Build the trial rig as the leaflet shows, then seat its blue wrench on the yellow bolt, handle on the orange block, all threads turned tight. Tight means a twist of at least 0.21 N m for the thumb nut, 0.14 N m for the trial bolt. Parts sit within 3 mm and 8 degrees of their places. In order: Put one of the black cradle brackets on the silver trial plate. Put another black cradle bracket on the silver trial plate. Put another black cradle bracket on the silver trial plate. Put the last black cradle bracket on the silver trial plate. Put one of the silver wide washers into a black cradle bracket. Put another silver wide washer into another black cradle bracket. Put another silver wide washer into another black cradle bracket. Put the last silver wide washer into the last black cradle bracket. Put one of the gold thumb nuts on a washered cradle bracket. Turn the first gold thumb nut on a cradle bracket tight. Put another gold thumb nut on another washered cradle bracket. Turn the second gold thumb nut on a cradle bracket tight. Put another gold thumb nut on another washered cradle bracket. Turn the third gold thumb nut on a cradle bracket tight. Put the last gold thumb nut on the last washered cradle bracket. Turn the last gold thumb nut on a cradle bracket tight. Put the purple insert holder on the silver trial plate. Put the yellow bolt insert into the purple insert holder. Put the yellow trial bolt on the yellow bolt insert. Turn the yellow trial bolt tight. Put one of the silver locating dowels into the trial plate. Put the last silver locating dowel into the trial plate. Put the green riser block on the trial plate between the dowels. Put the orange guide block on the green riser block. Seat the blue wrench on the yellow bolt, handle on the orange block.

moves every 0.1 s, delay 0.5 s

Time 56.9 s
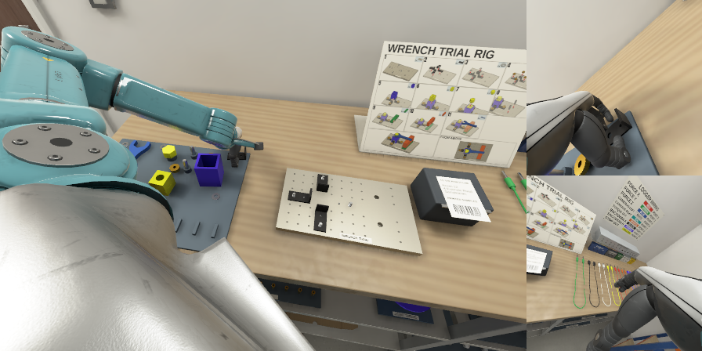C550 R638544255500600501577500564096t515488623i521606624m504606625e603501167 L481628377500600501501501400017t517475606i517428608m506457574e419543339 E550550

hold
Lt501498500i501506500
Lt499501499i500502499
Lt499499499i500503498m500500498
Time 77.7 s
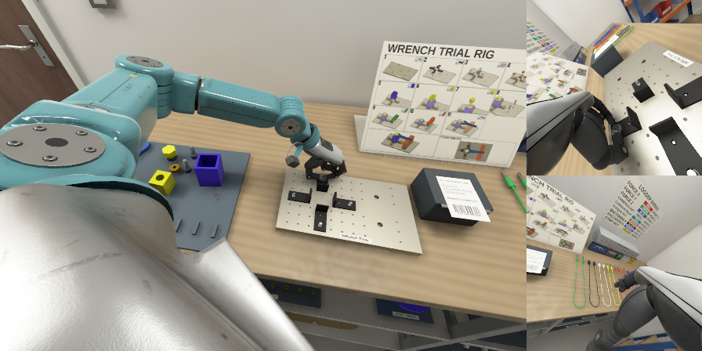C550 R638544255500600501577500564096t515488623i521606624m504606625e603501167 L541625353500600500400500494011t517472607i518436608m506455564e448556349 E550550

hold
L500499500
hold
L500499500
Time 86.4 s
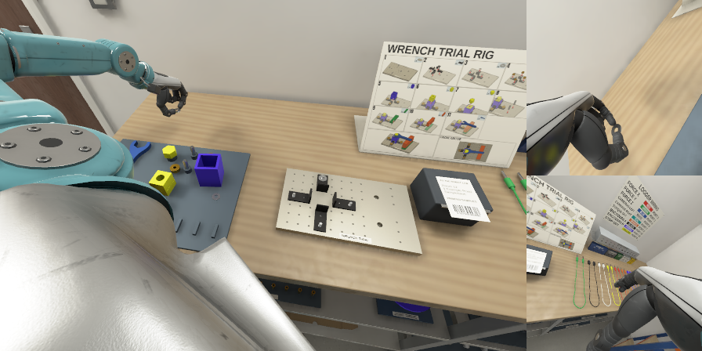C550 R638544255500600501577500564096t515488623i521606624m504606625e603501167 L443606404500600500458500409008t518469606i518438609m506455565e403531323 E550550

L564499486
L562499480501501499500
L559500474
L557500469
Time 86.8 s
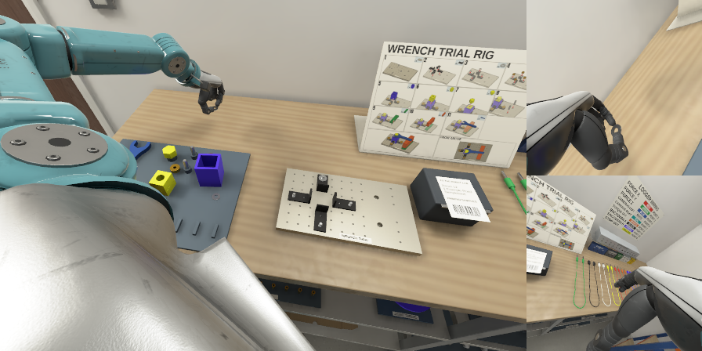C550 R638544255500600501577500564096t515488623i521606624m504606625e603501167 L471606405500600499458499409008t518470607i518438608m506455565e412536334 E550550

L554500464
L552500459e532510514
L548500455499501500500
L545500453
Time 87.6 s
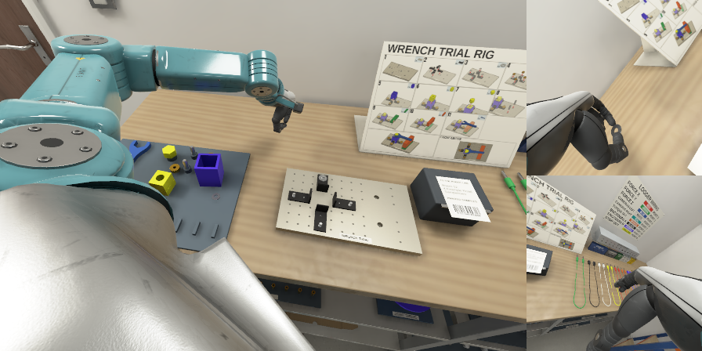C550 R638544255500600500577500564096t515488623i521606624m504606625e603501167 L520606380501600500456500410008t518470607i518438608m506455565e436547347 E550550

L536503445e551510499
L535507446500501500500
L529519454
L520533469
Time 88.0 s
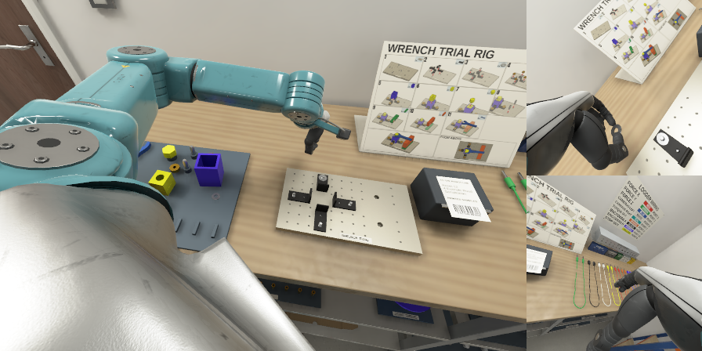C550 R638543255500600501577500564096t515488623i521606624m504606625e603501167 L537606359501600500456500410008t518470607i518438608m506455565e454554350 E550550

L510537483
L504531493
L501519498
L500508500
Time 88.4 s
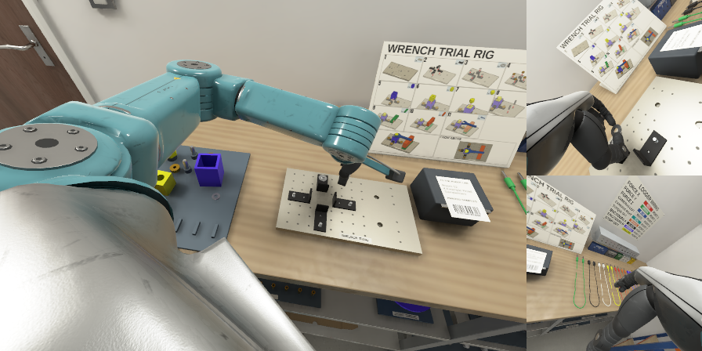C550 R638544255500600501577500564096t515488623i521606624m504606625e603501167 L552610336501600500455500410008t518470607i518438608m506455565e474560348 E550550

hold
hold
hold
hold
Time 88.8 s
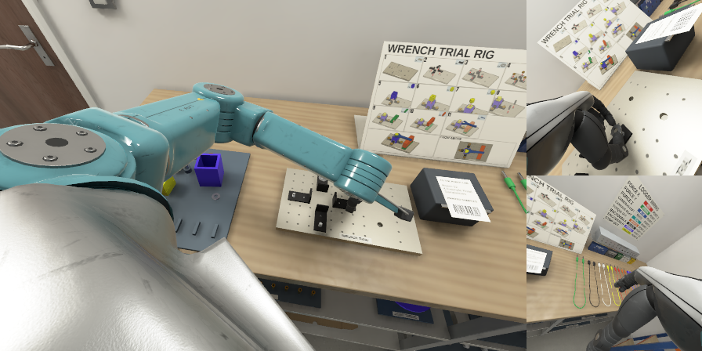C550 R638544255500600501577500564096t515488623i521606624m504606625e603501167 L555622332500600500455500410008t518470607i518438608m506455565e479567344 E550550

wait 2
L499503501
L499507501
L499508501
L500507500e502499500
Le502498500
hold
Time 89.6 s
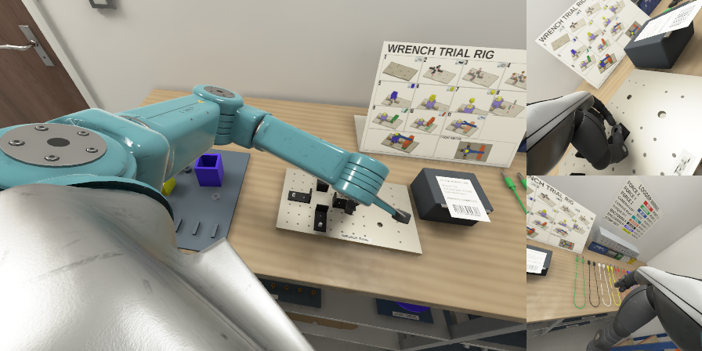C550 R638544255500600501577500564096t515488623i521606624m504606625e603501167 L555623332501600500455500411008t518470607i518438608m506455565e478568344 E550550

hold
hold
Lt500499499i501503499
Lt501500500i500501500
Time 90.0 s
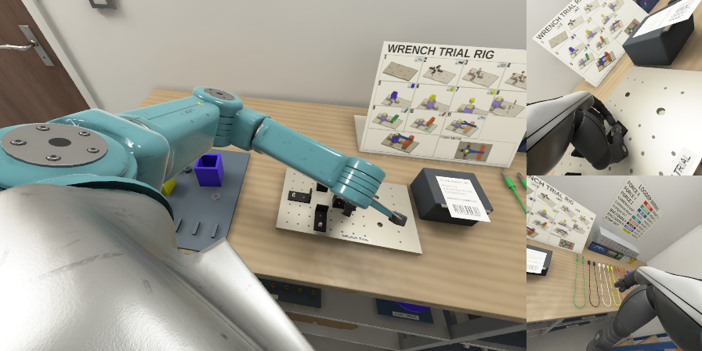C550 R638544255500600501577500564096t515488623i521606624m504606625e603501167 L554625332501600500455500410008t518470607i518438608m506455565e478568344 E550550

Lt500501500i500499500
Lt500502500i500498500
Lt499503501i499497500
L500501500t499504501i499496500
Lt499508501i499491500m500501504
Lt499509501i499491500m500500506
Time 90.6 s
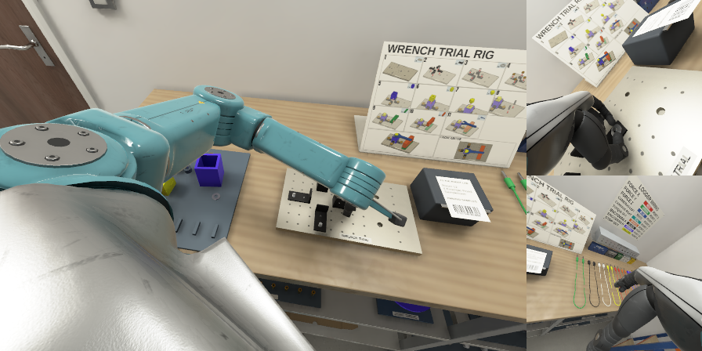C550 R638544255500600501577500564096t515488623i521606624m504606625e603501167 L554626332501600500455500410008t518470607i518438608m506455565e478568344 E550550

Lt499508500i499494500m500500506
Lt500503499i500499500m500500505
Lt500498499i500502500m500501504
L500499500t500496499
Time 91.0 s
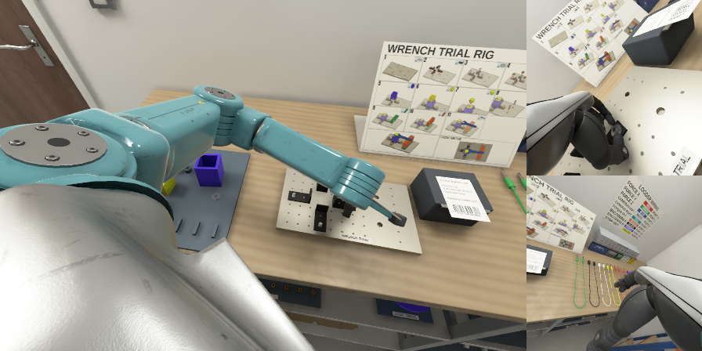C550 R638544255500600501577500564096t515488623i521606624m504606625e603501167 L554626332501600500455500410012t517473607i517435607m506455565e478568344 E550550

Lt500497500
L500498501
hold
hold
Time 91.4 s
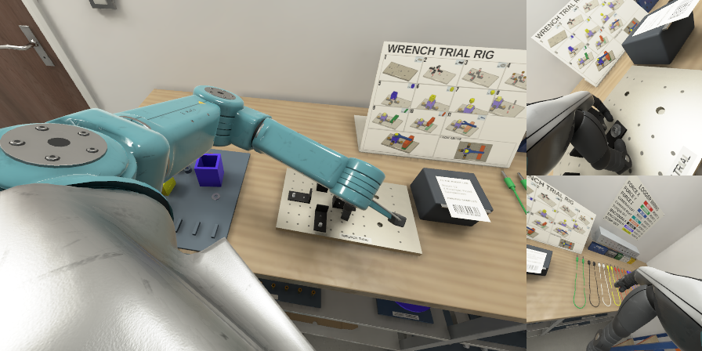C550 R638544255500600501577500564096t515488623i521606624m504606625e603501167 L554626332500600500455500411023t517480607i517428608m506456572e478568344 E550550

hold
L500489500
L500476500
L498461501
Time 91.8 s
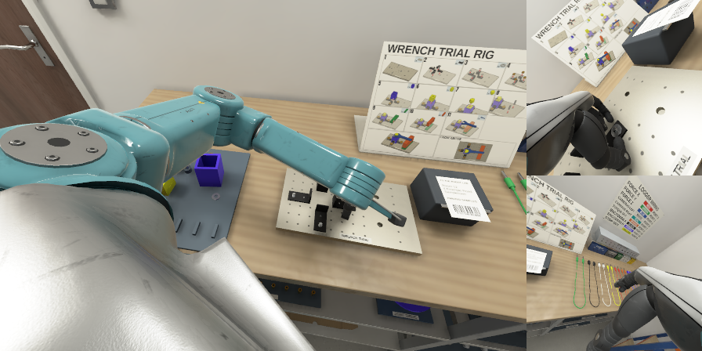C550 R638544255500600501577500564096t515488623i521606624m504606625e603501167 L554625332501600500455500411019t517477606i517430608m506457574e478568344 E550550

L493453504500502501500
L479456512500505501500e475474513
L464466520500508500500e452473514
L453480526500511500500
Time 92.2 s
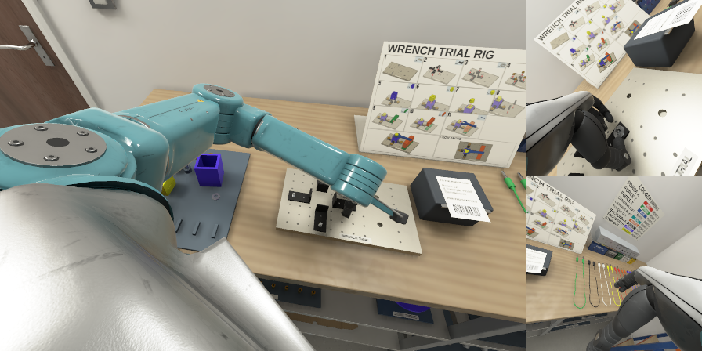C550 R638544255500600501577500564096t515488623i521606624m504606625e603501167 L554621332501600500455500411019t517477606i517430608m506457574e478566345 E550550

L448491529500512501500
L445498529500512501500
L444499528500512500500
L443500526500512500500
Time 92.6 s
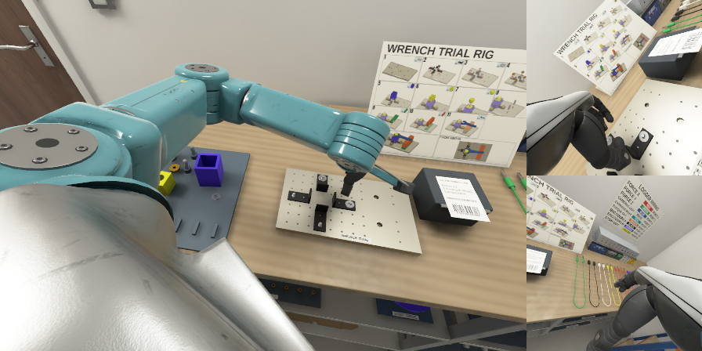C550 R638544255500600501577500564096t515488623i521606624m504606625e603501167 L546603337501600500449500414019t517477606i517430608m506457574e467556350 E550550

L442500525500512500500
L441500523500512500500
L441500521499511501500
L441500518499510501500e460475459
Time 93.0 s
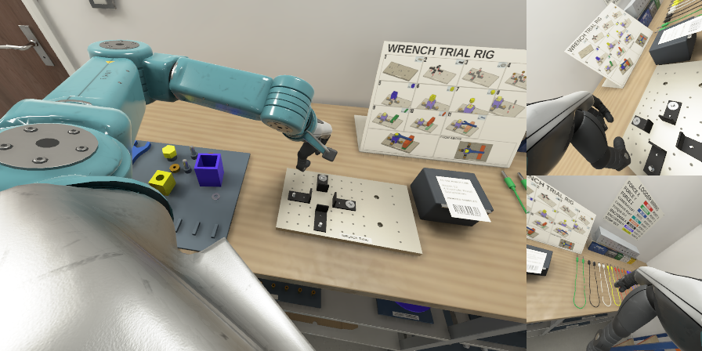C550 R638544255500600501577500564096t515488623i521606624m504606625e603501167 L523601349500600500435500424019t517477606i517430608m506457574e435547347 E550550

L442500516500509500500
L445500512500508500500
L448500509500508500500
L450500506500507500500e484489470
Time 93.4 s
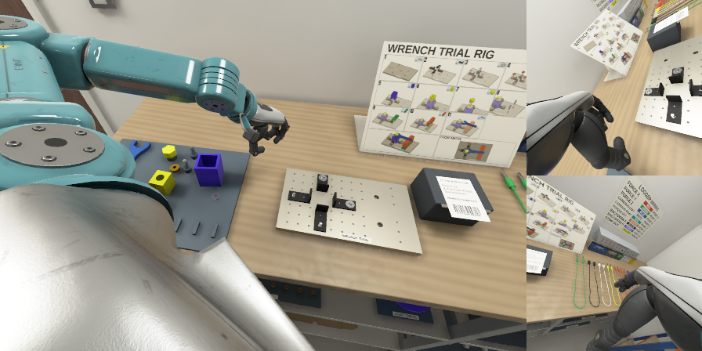C550 R638544255500600501577500564096t515488623i521606624m504606625e603501167 L498601359500600500423500437019t517477606i517430608m506457574e409534331 E550550

L450500504500507500500e484501470
L446500501500507500500e483509467
L442500499500506501500e484514466
L439500496500506501500
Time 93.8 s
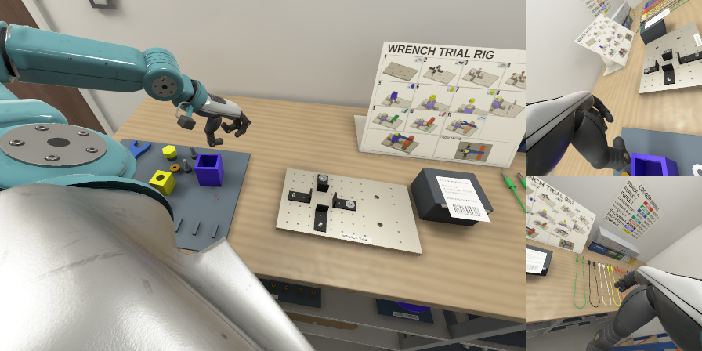C550 R638544255500600501577500564096t515488623i521606624m504606625e603501167 L474601365500600500416500446019t517477606i517430608m506457574e398524315 E550550

L438500493500506500500
L438500491500505500500
L439500489499504501500
L439500487499503501500
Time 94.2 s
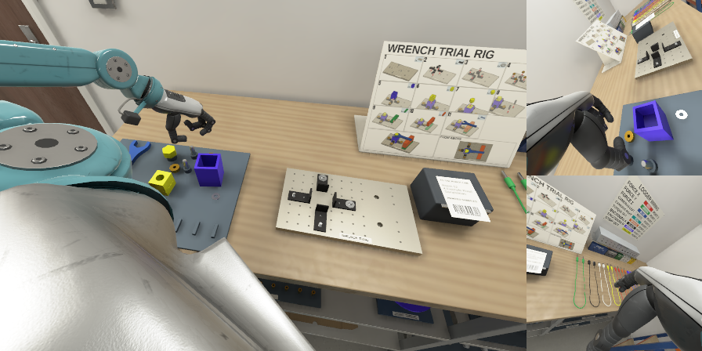C550 R638544255500600501577500564096t515488623i521606624m504606625e603501167 L451600366500600501411501454019t517477606i517430608m506457574e391527301 E550550

L439500486500503501500
L440501485
L442505485500502501500
L447515486499502501500
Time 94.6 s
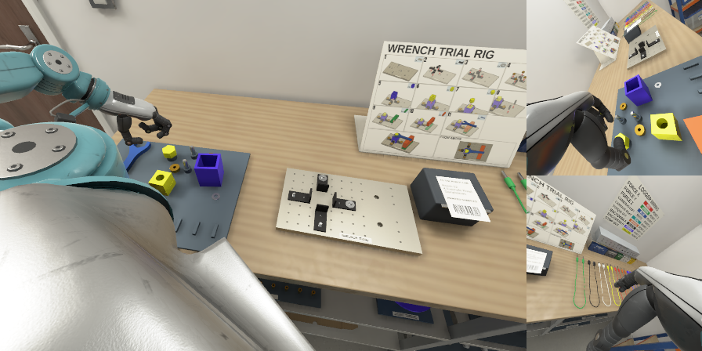C550 R638544255500600501577500564096t515488623i521606624m504606625e603501167 L425600362501600501408501460019t517477606i517430608m506457574e387534288 E550550

L455527488499502501500
L473538493
L489543498
L497536500
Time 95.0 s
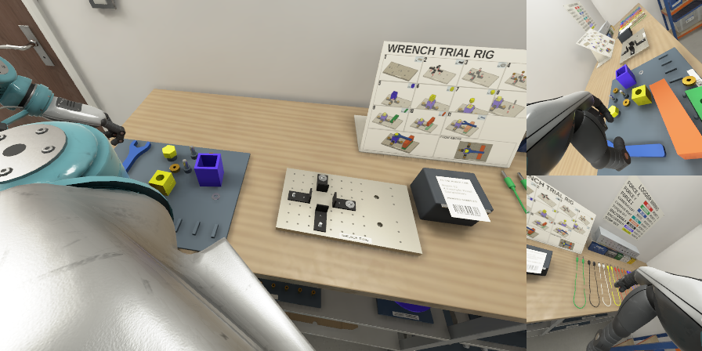C550 R638544255500600501577500564096t515488623i521606624m504606625e603501167 L399601356501600501407501463019t517477606i517430608m506457574e386538282 E550550

L500524500
L500512500
L500504501
hold
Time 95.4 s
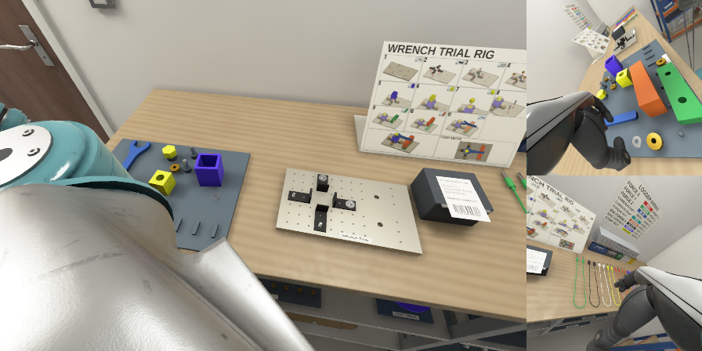C550 R638544255500600501577500564096t515488623i521606624m504606625e603501167 L387616352501600500406501465019t517477606i517430608m506457574e387547284 E550550

hold
hold
L500508498e500500501
L500515497
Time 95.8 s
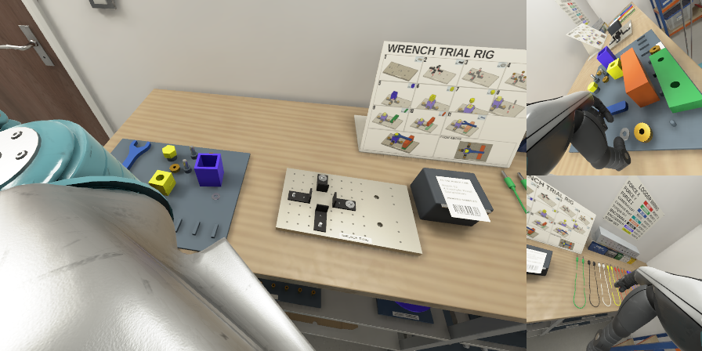C550 R638544255500600501577500564096t515488623i521606624m504606625e603501167 L386623352500600500406500465019t517477606i517430608m506457574e388551286 E550550

L500516498
L500512499
L500506500
hold
hold
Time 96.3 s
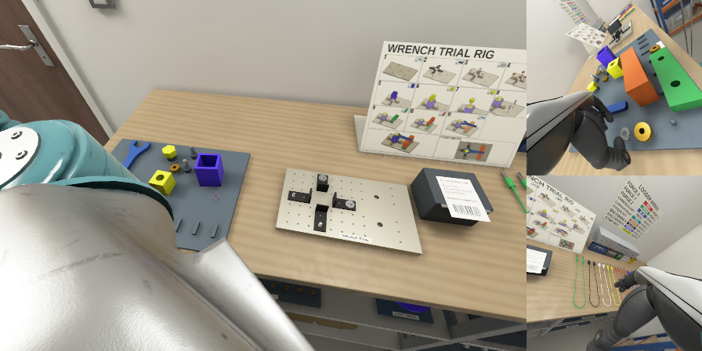C550 R638544255500600501577500564096t515488623i521606624m504606625e603501167 L386625351500600500406500465019t517477606i517430608m506457574e388551286 E550550

Lt500499500i500503500
Lt501497500i501505500
Lt501496500
Lt501496500i501505500
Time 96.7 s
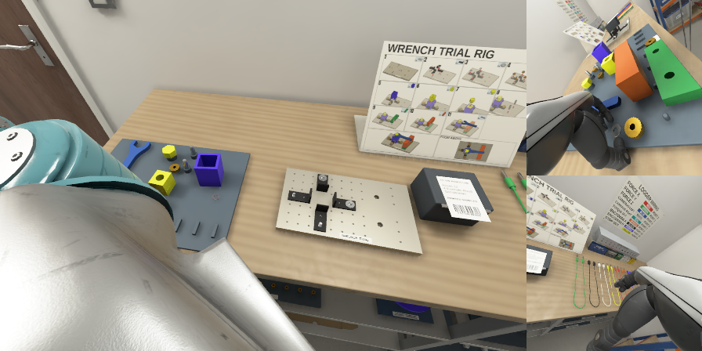C550 R638543255500600501577500564096t515488623i521606624m504606625e603501167 L386629351500600500406500465019t517477606i517430608m506457574e388553287 E550550

Li500505500
Lt500498500i500505500
Lt500497500i500505500
Lt500497500i501505500
Lt500500499i500501500
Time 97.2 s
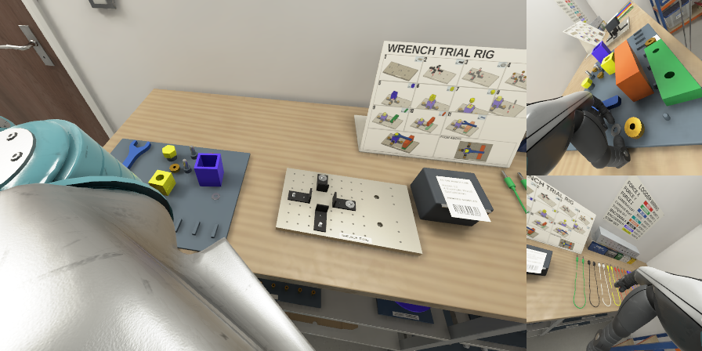C550 R638543255500600501577500564096t515488623i521606624m504606625e603501167 L386629351500600500406500465013t517473607i518435608m506457574e388553287 E550550

Lt500498498i500502498m500500499
Lt500497498i500503498m500500497
hold
Lt500497499i501505498m500500497
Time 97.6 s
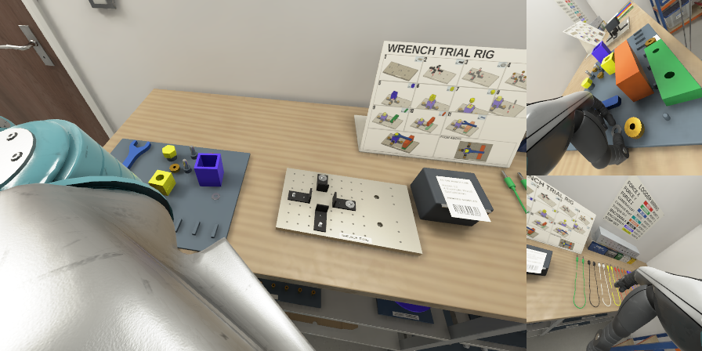C550 R638543255500600501577500564096t515488623i521606624m504606625e603501167 L386629351500600500406500465008t517471607i518439608m506457574e388553287 E550550

Lm500500497
Lm500500497
hold
L500497500m500500497
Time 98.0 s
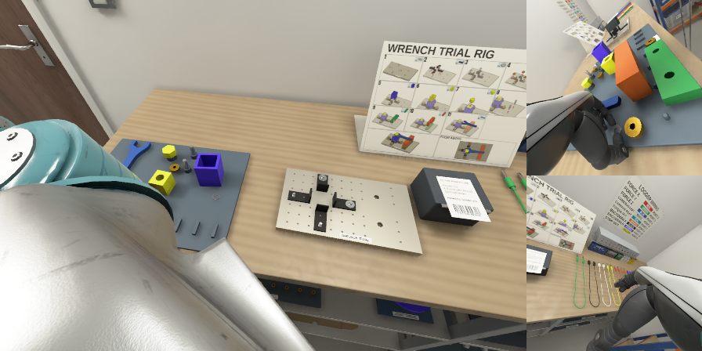C550 R638543255500600501577500564096t515488623i521606624m504606625e603501167 L386629351500600500406500465008t518471607i518439608m506457571e388553287 E550550

L500492500
L500488500
L500484500m500499498
L500474500
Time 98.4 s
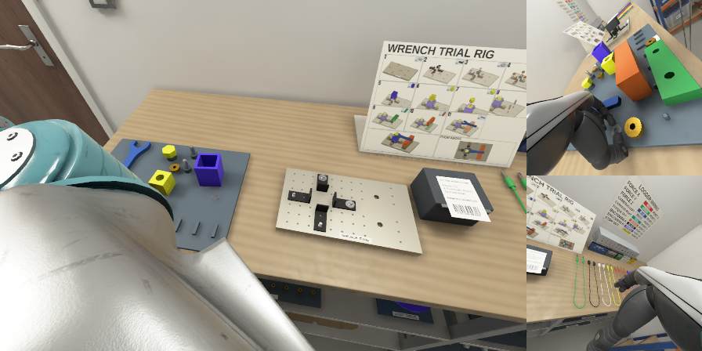C550 R638543255500600501577500564096t515488623i521606624m504606625e603501167 L386629351500600500406500465008t518470607i518439608m507457568e388553287 E550550

L503463500500501500500
L517459498500507500500
L533462497500514500500
L549477496500520500500
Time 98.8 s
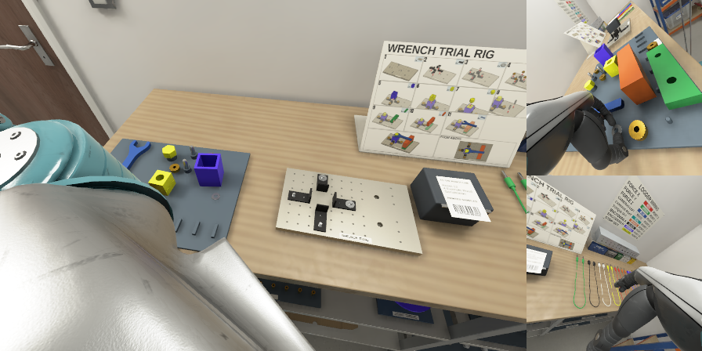C550 R638543255500600501577500564096t515488623i521606624m504606625e603501167 L386624351500600500406500465008t518470607i518439608m507456566e388551285 E550550

L559492495500523500500e500489507
L564500494499525499500
L565501494499526499500
L564501494500526499500
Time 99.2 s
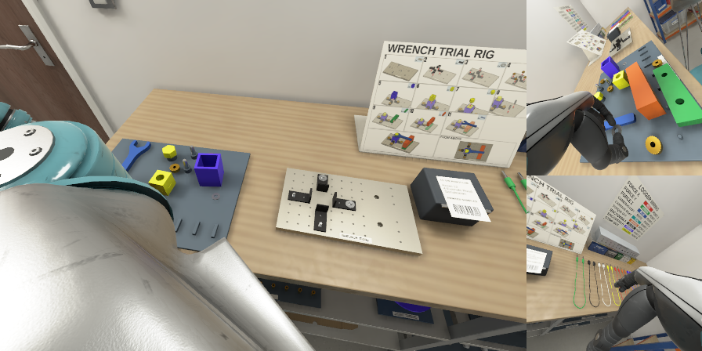C550 R638543255500600501577500564096t515488623i521606624m504606625e603501167 L393608351499600501403500475008t518470607i518439608m507455564e386541282 E550550

L564500494500526499500
L565500494500526499500
L564500495500525499500
L564500494500525499500
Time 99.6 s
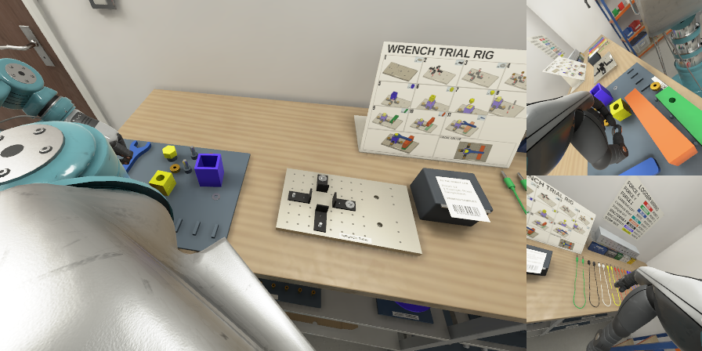C550 R638544255500600501577500564096t515488623i521606624m504606625e603501167 L420606348499600500401499510008t518470607i518439608m507455564e387538287 E550550

L564500494500525500500
L564500494500526500500
L564500494499526499500
L564500494499525499500
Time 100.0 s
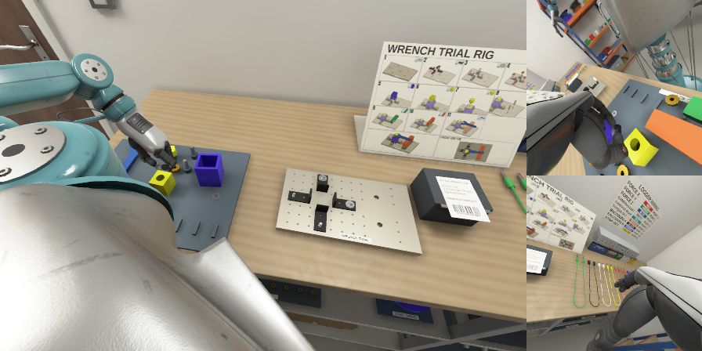C550 R638544255500600501577500564096t515488623i521606624m504606625e603501167 L447606345500600501412500547008t518470607i518439608m507455564e391538303 E550550

L564500494500525499500
L565500494500525499500
L565501494500525499500
L563505494500525500500e577501531
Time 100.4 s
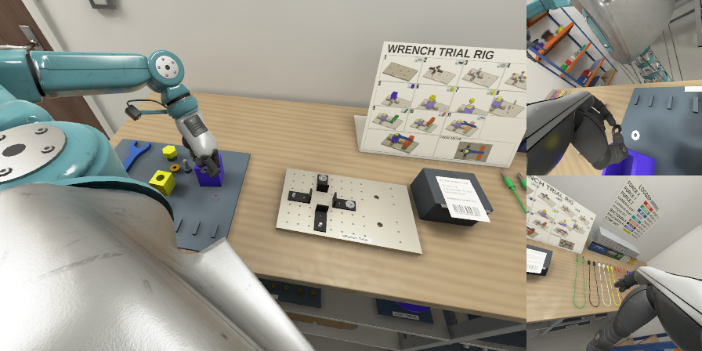C550 R638544255500600501577500564096t515488623i521606624m504606625e603501167 L475606343500600500436500577008t518470607i518439608m507455564e405539327 E550550

L558512494500524500500e575504521
L543525496501517499500e556510510
L524537496501509499500e536516503
L508535499e518514500
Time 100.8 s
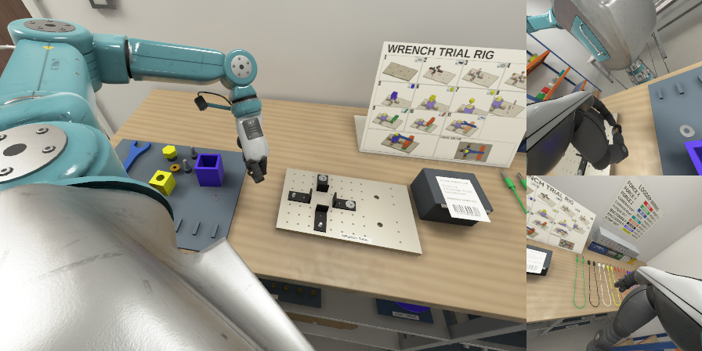C550 R638544255500600501577500564096t515488623i521606624m504606625e603501167 L502606340500600500468500595008t518470607i518439608m507455564e432541346 E550550

L501525500500501499500
L500512500
L500504500
hold
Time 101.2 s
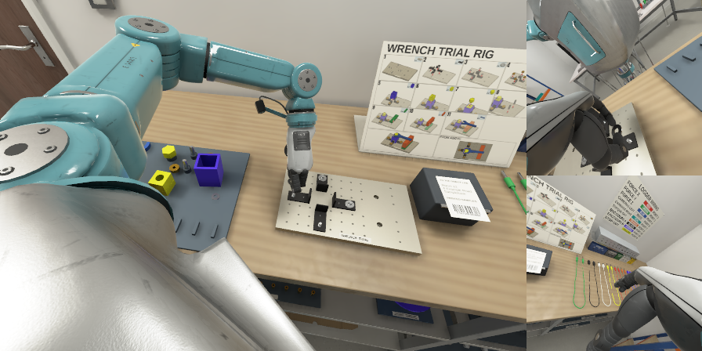C550 R638544255500600501577500564096t515488623i521606624m504606625e603501167 L520616338500600500493500600008t518470607i518439608m507455564e457545352 E550550

hold
hold
hold
hold
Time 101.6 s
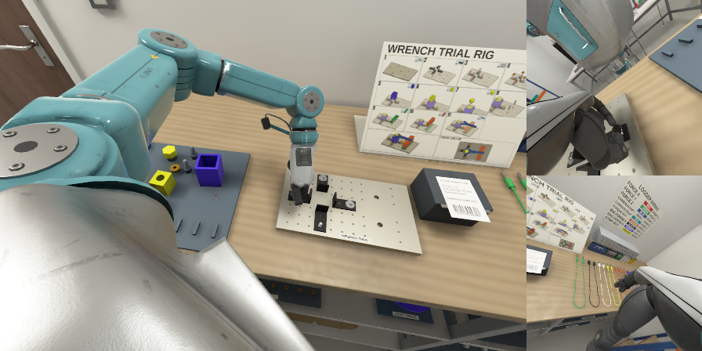C550 R638544255500600501577500564096t515488623i521606624m504606625e603501167 L521623338501600500494500600008t518470607i518439608m507455564e460548352 E550550

L500503500
L499506501
L499507501
L500506500
hold
L500501500
hold
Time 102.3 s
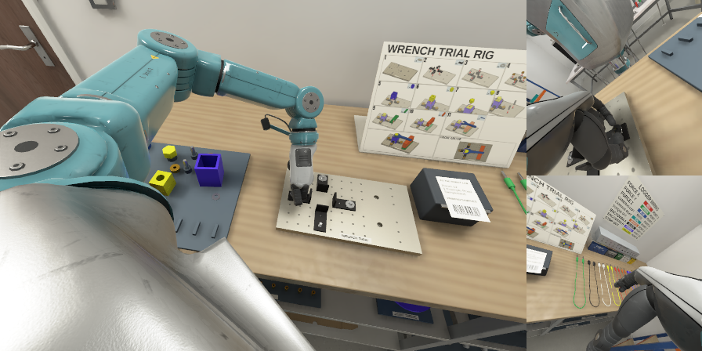C550 R638544255500600501577500564096t515488623i521606624m504606625e603501167 L521624339501600500494500600008t518470607i518439608m507455564e460548351 E550550

hold
Lt500499499i500503499
Lt500501500i500501500
Li500499500
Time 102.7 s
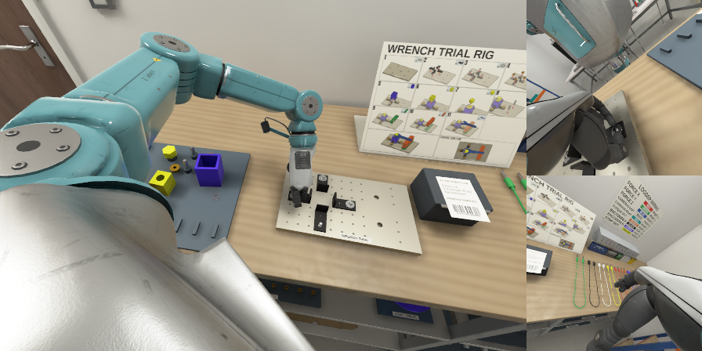C550 R638544255500600501577500564096t515488623i521606624m504606625e603501167 L521626339501600500494500600008t518470607i518439608m507455564e460549351 E550550

Lt500502500i500498500
Lt500503500i500497500
Lt500503500i500496500
Lt499506501i499490500m500501504
Lt499504499i499491499m500500506
